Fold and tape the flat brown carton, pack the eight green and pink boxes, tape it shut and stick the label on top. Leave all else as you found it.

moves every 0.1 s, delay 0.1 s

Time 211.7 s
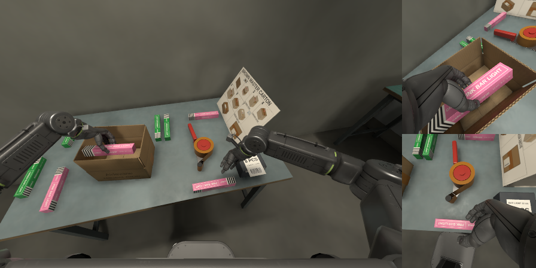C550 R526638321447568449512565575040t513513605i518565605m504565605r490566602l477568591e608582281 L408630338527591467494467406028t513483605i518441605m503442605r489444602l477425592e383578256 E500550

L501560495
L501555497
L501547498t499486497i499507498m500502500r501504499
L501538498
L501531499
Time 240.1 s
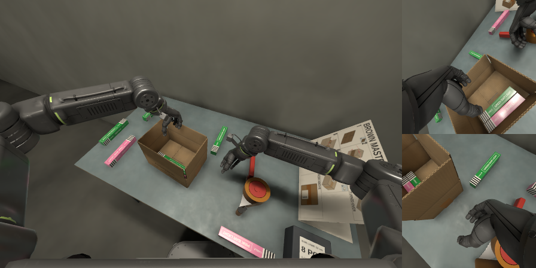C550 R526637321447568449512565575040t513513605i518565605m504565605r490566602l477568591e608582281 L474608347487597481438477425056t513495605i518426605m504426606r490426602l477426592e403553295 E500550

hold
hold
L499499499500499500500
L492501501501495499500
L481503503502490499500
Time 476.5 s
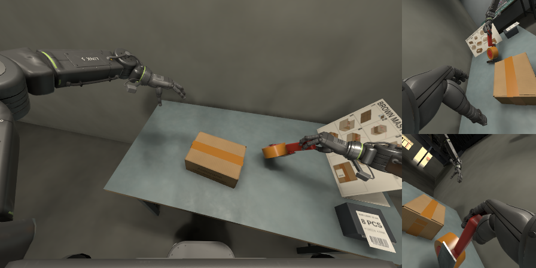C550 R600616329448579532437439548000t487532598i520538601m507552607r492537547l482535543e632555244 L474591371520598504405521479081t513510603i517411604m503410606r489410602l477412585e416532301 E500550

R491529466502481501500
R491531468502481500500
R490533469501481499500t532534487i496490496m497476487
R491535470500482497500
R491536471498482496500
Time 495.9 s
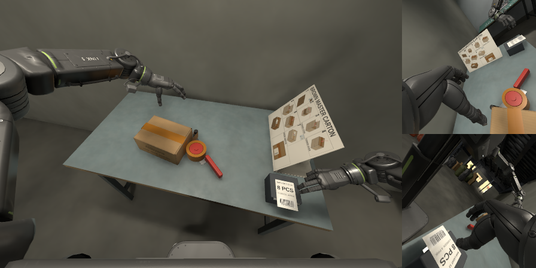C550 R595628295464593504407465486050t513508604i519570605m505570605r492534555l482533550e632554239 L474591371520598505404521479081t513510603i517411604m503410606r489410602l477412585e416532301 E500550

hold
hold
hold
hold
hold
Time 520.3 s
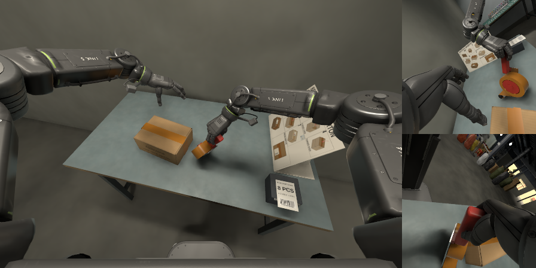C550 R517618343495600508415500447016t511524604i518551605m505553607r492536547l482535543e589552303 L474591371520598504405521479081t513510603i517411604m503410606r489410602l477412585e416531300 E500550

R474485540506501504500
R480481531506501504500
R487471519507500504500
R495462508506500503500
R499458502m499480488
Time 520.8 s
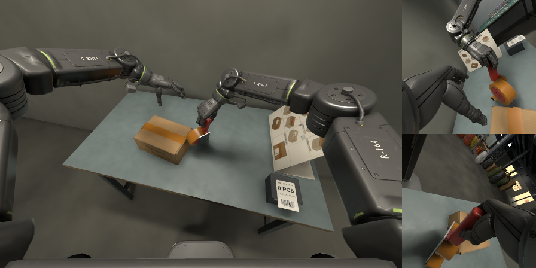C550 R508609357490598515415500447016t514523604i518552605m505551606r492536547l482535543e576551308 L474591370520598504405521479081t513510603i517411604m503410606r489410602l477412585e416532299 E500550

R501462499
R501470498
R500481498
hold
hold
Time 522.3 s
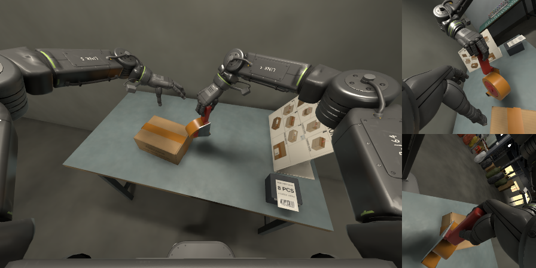C550 R508596358489598518415500447016t515523604i518552605m505551606r492536547l482535543e577544307 L474591370520598504405521479081t513510603i517411604m503410606r489410602l477412585e416532300 E500550

hold
hold
hold
hold
hold
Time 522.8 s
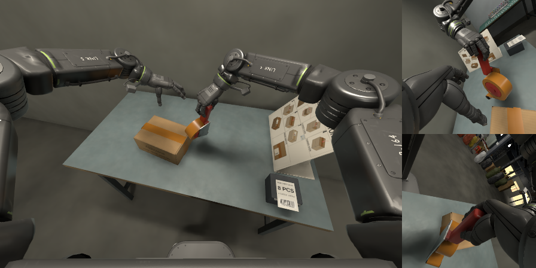C550 R508596358489598518415500447016t511523604i523550605m505552606r492536547l482535543e577544307 L474591370520598504405521479081t513510603i517411604m503410606r489410602l477412585e416532300 E500550

hold
hold
Rt505538481m498479487
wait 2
Rt506538480
hold
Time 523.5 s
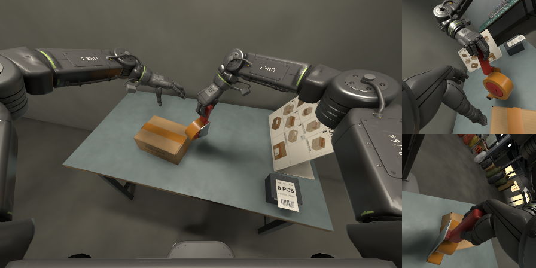C550 R508596358489598518415500447015t511523604i523549605m508552606r492536547l482535543e577544307 L474591370520598504405521479081t513510603i517411604m503410606r489410602l477412585e416532300 E500550

hold
hold
Rt508538480i494482491
hold
hold
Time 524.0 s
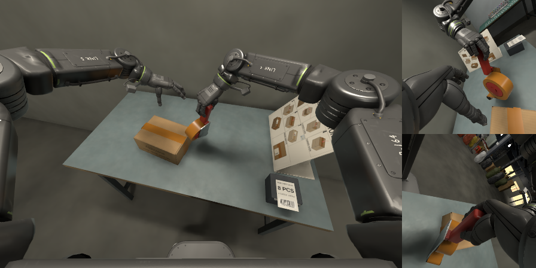C550 R508596358489598518415500447016t512523604i521550605m508552606r492536547l482535543e577544307 L474591370520598504405521479081t513510603i517411604m503410606r489410602l477412585e416532300 E500550

Ri500482492m497481488
hold
Rt500537481m498482489
Rt499537481i497480491
hold
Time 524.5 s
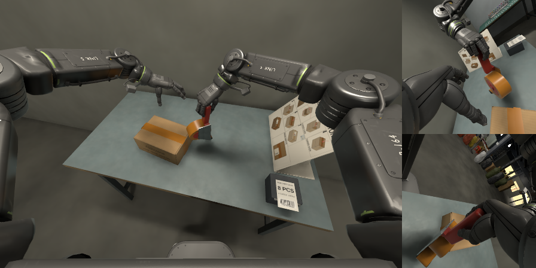C550 R508596358489598518415500447015t518523604i520552605m506550605r492536547l482535543e577544307 L474591370520598504405521479081t513510603i517411604m503410606r489410602l477412585e416532300 E500550

hold
hold
Rt498537481
hold
hold
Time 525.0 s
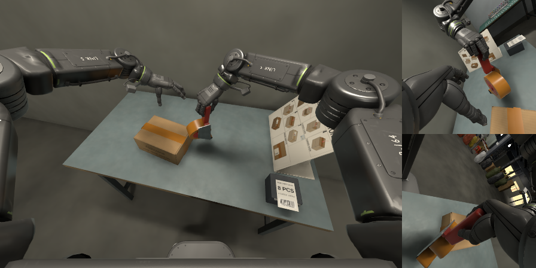C550 R508596358489598518415500447015t517523604i518552605m505550605r492536547l482535543e577544307 L474591370520598504405521479081t513510603i517411604m503410606r489410602l477412585e416532300 E500550

hold
hold
Rt498537481
hold
hold
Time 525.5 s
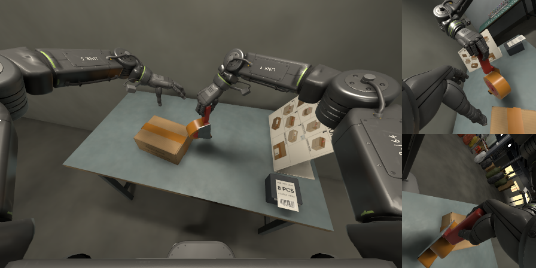C550 R508596358489598518415500447015t516523604i518552605m505550605r492536547l482535543e577544307 L474591370520598504405521479081t513510603i517411604m503410606r489410602l477412585e416532300 E500550

hold
hold
Rt498537481i499481492
hold
hold
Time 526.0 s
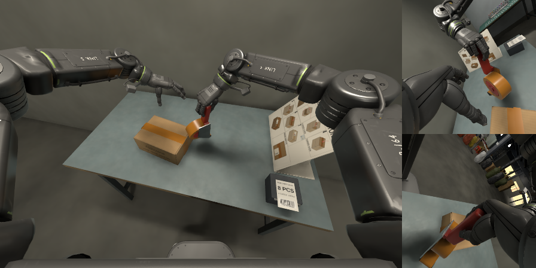C550 R508596358489598518415500447016t513523604i520551605m505551605r492536547l482535543e577544307 L474591370520598504405521479081t513510603i517411604m503410606r489410602l477412585e416532300 E500550

hold
Ri496484493
hold
hold
Rt504538481
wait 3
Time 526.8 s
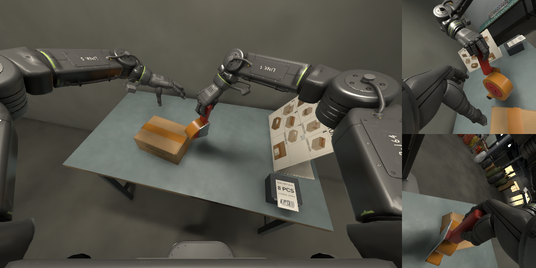C550 R508596358489598518415500447016t511523604i521550605m505552605r492536547l482535543e577544307 L474591370520598504405521479081t513510603i517411604m503410606r489410602l477412585e416532300 E500550

hold
Rt505538480
hold
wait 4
Rt506538480i496483492
hold
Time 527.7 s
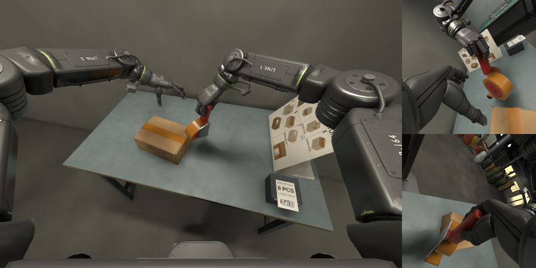C550 R508596358489598518415500447016t511523604i521550605m505552605r492536547l482535543e577544307 L474591370520598504405521479081t513510603i517411604m503410606r489410602l477412585e416532300 E500550

hold
hold
hold
hold
Rt506539480i492483492m498480488
hold
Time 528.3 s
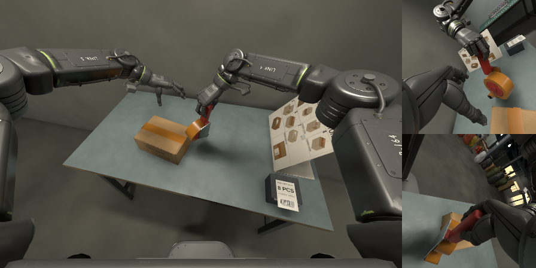C550 R508596358489598518415500447015t512522604i525549604m506551605r492536548l482535543e577544307 L474591370520598504405521479081t513510603i517411604m503410606r489410602l477412585e416532300 E500550

hold
hold
hold
hold
L500500498500499500500
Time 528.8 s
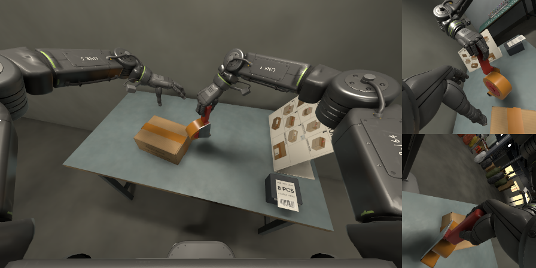C550 R508596358489598518415500447016t514523604i519551605m506551605r492536547l482535543e577544307 L474591370520598504405521479081t513510603i517411604m503410606r489410602l477412585e416532300 E500550

L497506494501496499500
Ri498482492m498481489 L493514490502492498500e482509493
L488526485503486497500e472513487
L484535480503480496500e467515482
L481542476504476495500
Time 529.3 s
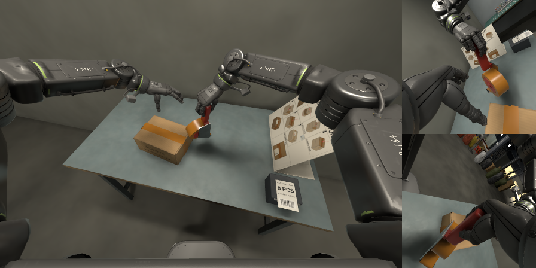C550 R508596358489598518415500447016t514523604i519552605m504551605r492536547l482535543e577544307 L471598368522597509408524468081t513510603i517411604m503410606r489410602l477412585e410533297 E500550

R500496498 L480545474504474495500
R501488498500501502500 L479547473504474495500
R500478498500503504500 L479548474504473495500
R498468497498507508500 L479549474505473495500
R495463496497511513500 L480548474505473495500
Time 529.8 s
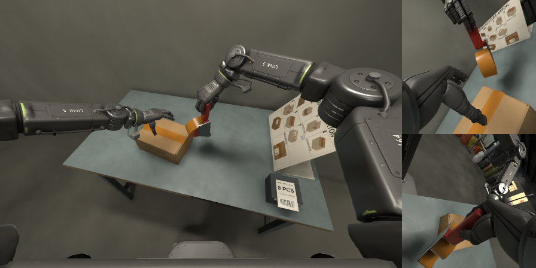C550 R508593358488598517414498448016t515523604i519552605m503551605r492536547l482535543e578543307 L463616359523595522427532440081t513510603i517411604m503410606r489410602l477412585e396542287 E500550

R493468495496516518500t502537480i498480491 L480546475504474495500
R493479494495519522500 L481541477504476496500
R493488494494521524500 L485533481503481497500
R493493494494521525500 L489524486503486498500
R491497494494522525500t500537481 L495513492
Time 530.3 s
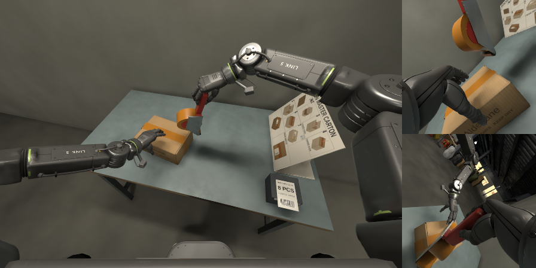C550 R503581356464592516409469474015t515523604i520552605m503551605r492536547l482535543e588544304 L454636349518591537458541419081t513510603i517411604m503410606r489410602l477412585e388562276 E500550

R490498494495522525500 L498506496501496499500
R490500493495522525500 L500501498
R491500493495521525500
R491501493494520525500
R492501494495519524500
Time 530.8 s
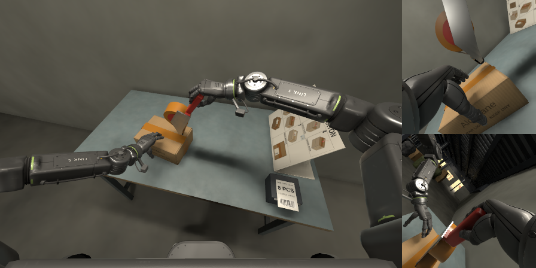C550 R497581354440576525423437507016t514523604i520552605m503551605r492536547l482535543e599556298 L453639348518591539463542417081t513510603i517411604m503410606r489410602l477412585e387566274 E500550

R493501495496516519500
R495501496497512514500
R497500496499507509500
hold
Rt500537481
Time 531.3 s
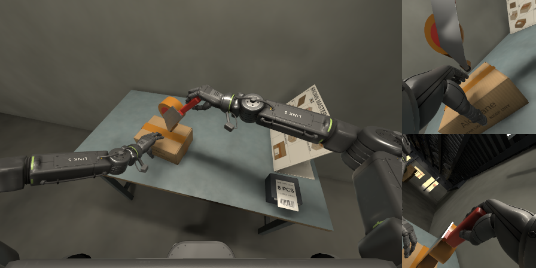C550 R495582353430563533442423525016t514523604i520552605m503551605r492536547l482535543e601569294 L453639348518591539463542417081t513510603i517411604m503410606r489410602l477412585e387566274 E500550

hold
hold
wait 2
R499498498 L501499499
hold
hold
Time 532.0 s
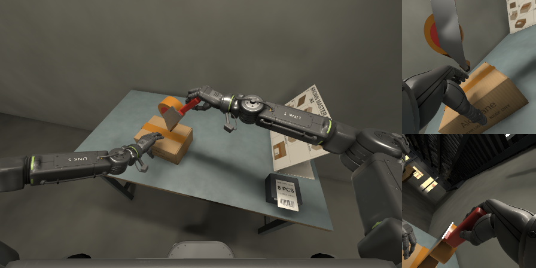C550 R494582353430563533442422525016t513523604i520552605m503551605r492536547l482535543e601570293 L453639348518591539463542417081t513510603i517411604m503410606r489410602l477412585e387566274 E500550

hold
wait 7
Rt500537481
hold
hold
hold
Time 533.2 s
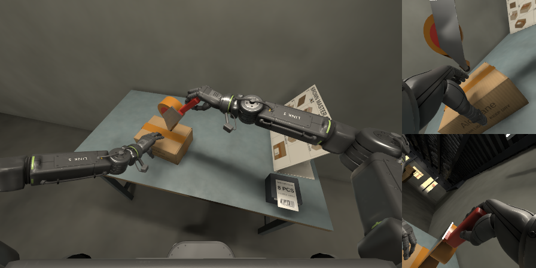C550 R494582353430563533442422525016t512523604i520552605m503551605r492536547l482535543e601570294 L453639348518591539463542417081t513510603i517411604m503410606r489410602l477412585e387566274 E500550

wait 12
Ri497480490m500480488
hold
Rm499481489
Rm498483491
hold
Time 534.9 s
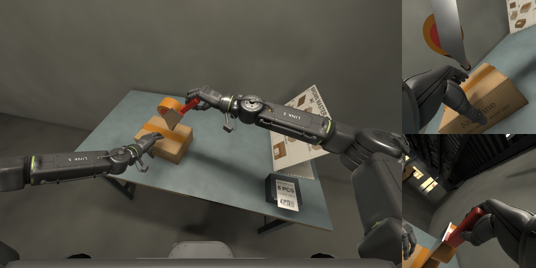C550 R494582353430563533442422525016t510523604i520550605m508552606r492536547l482535543e601570294 L453639348518591539463542417081t513510603i517411604m503410606r489410602l477412585e387566274 E500550

hold
Rt506537482m495483491
hold
Rt507537482m496481490
Rm498480488
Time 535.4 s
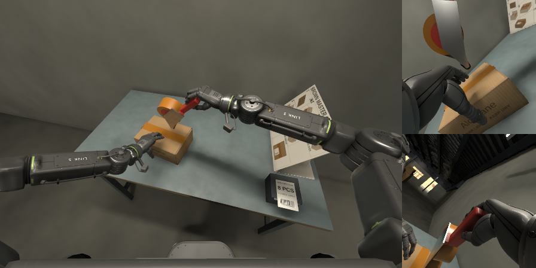C550 R494582353430563533442422525016t509523604i521550605m506552606r492536547l482535543e601570294 L453639348518591539463542417081t513510603i517411604m503410606r489410602l477412585e387566274 E500550

hold
hold
hold
Rt507537481m499479487
hold
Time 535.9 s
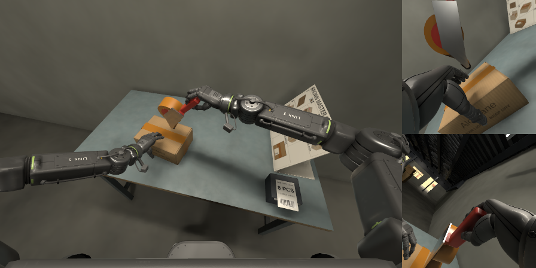C550 R494582353430563533442422525016t510523604i520550605m505552606r492536547l482535543e601570294 L453639348518591539463542417081t513510603i517411604m503410606r489410602l477412585e387566274 E500550

hold
Rt508538481i496481491m498480488
hold
hold
Ri495480490
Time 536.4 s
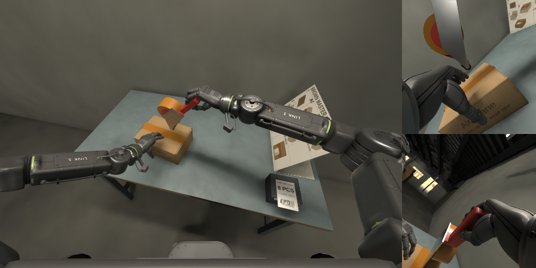C550 R494582353430563533442422525016t511523604i522550605m505552606r492536547l482535543e601570294 L453639348518591539463542417081t513510603i517411604m503410606r489410602l477412585e387566274 E500550

hold
hold
Ri500481491
Rt499538481i502482492m500485491
Rt494538481m500488493
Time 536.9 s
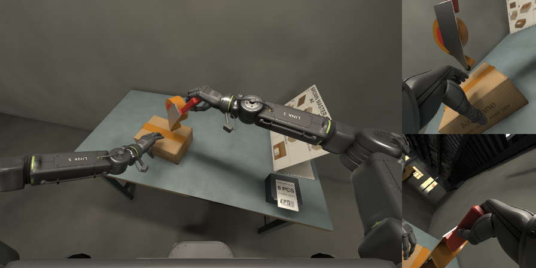C550 R494582353430563533442422525013t522523604i514551605m504546603r492536547l482535543e601570293 L453639348518591539463542417081t513510603i517411604m503410606r489410602l477412585e387566274 E500550

Rt491537481i501481491m500490494
Rt490538481i497479490m498491495
hold
Ri500480491m499487492
Rt494537481m500485491
